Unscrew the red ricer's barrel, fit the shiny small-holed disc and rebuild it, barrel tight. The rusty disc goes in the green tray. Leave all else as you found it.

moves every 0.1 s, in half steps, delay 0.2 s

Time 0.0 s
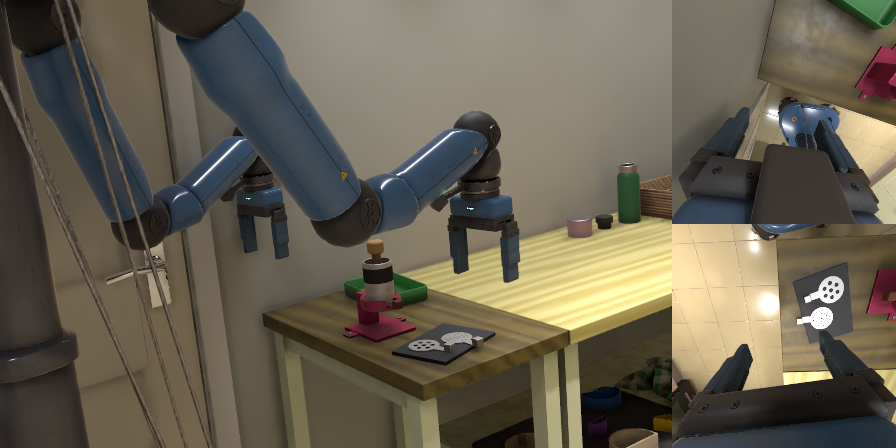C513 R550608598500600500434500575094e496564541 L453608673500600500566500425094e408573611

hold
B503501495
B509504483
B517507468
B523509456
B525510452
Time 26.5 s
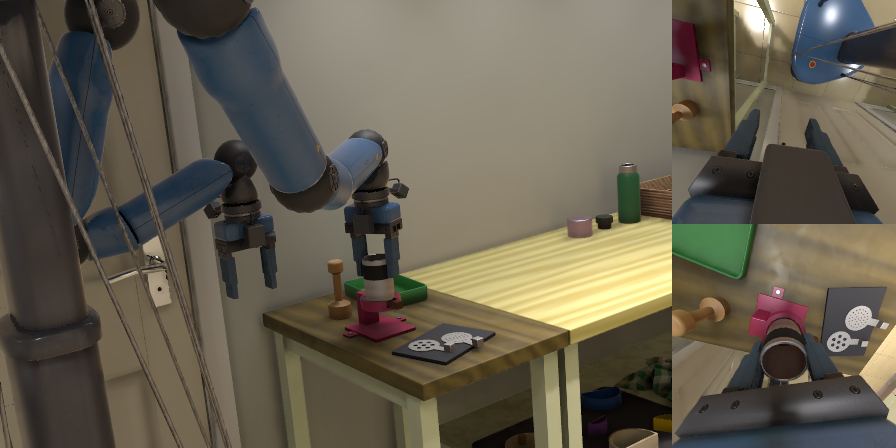C513 R507616642500600500586500449054e482555566 L450612622500600500416500445066e381574587

hold
hold
R498498499500510500500
R499496497500546500500
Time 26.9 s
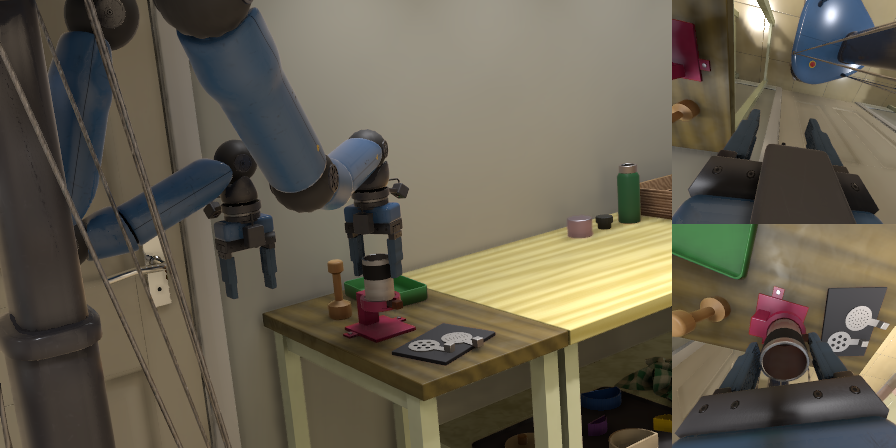C513 R507616642500600500586500449067e482555566 L450612622500600500416500445066e381574587

R501496498500582500500
R500498500500598500500
R500498500500600500500
R500500500501600498500
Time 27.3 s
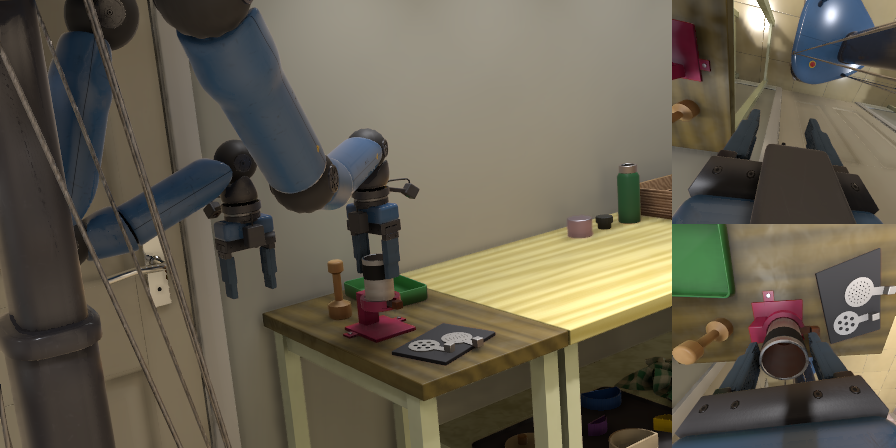C513 R507615642500600500549500413067e482555566 L450612622500600500416500445066e381574587

R500502500501600498500
R500500500500600500500
R500500500500600500500
R500500500500600500500
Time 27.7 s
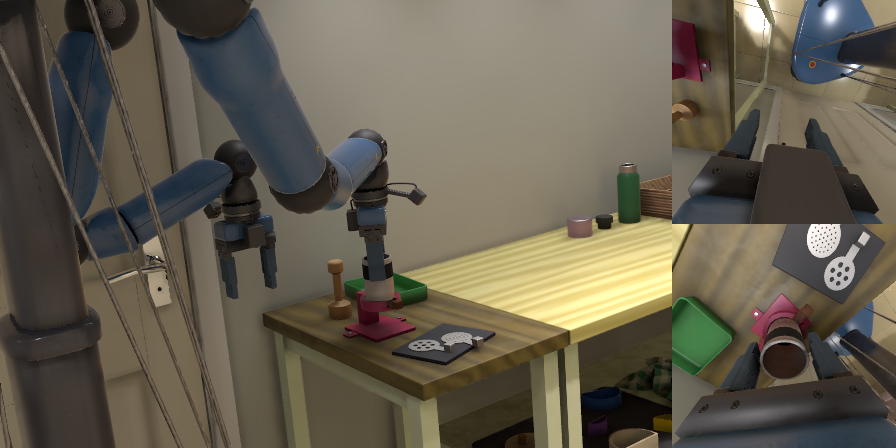C513 R507615642500600500475500403067e482555566 L450612622500600500416500445066e381574587

R500502500502600501500
R500500500502600501500
R500500500500600500500
R500500500500600500500
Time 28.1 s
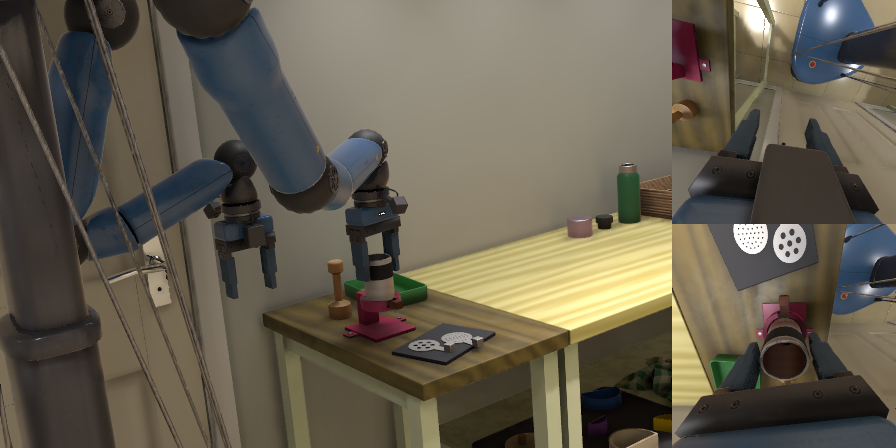C513 R507616642500600500415500447067e482556566 L450612622500600500416500445066e381574587

R498500499500600500500
R498500499500600500500
R500500500500600500500
R500500500500600500500
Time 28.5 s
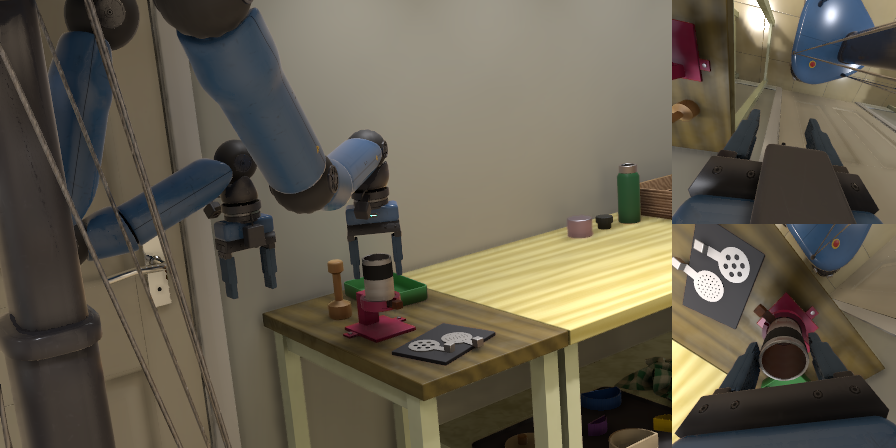C513 R507616642500600500402500521067e482556566 L450612622500600500416500445066e381574587

R501500498500602500500
R501500498500600500500
R500500500502600501493
R500498500502600501500
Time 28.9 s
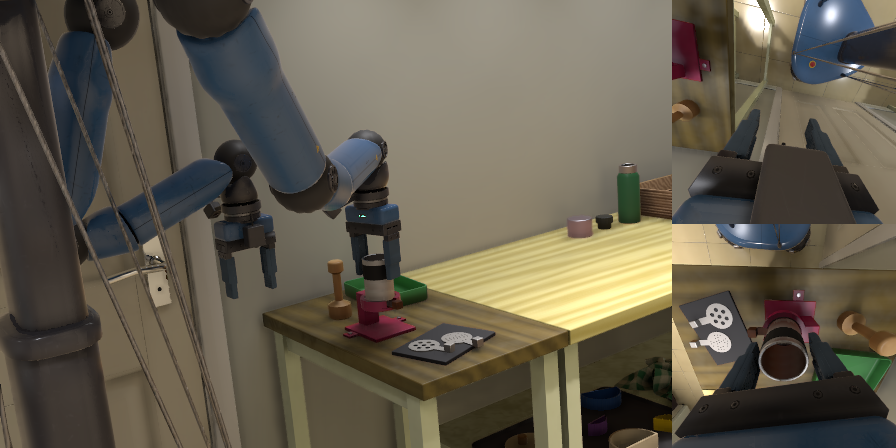C513 R507616642500600500444501583067e482555566 L450612622500600500416500445066e381574587

R500498500500590500500
R500500500500554500500
R500500500500518500500
hold
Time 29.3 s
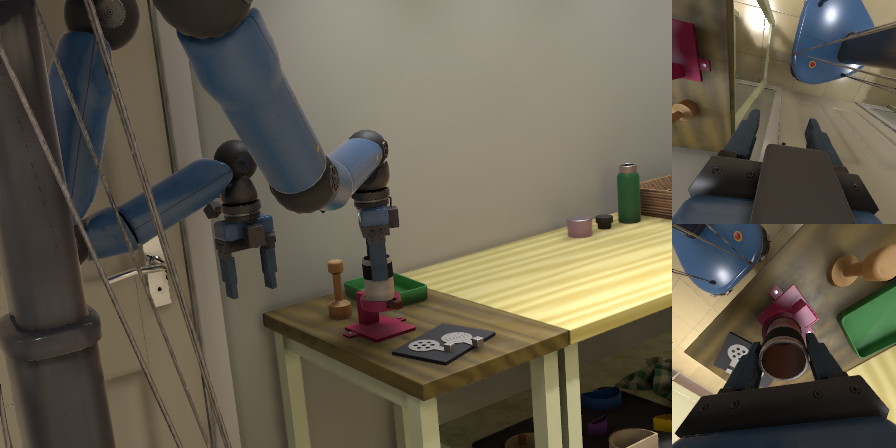C513 R507616642500600500502500600060e482555566 L450612622500600500416500445066e381574587

R500498500500500500460
R498500499500500500460
R500500500500500500490
R500500500500500500490
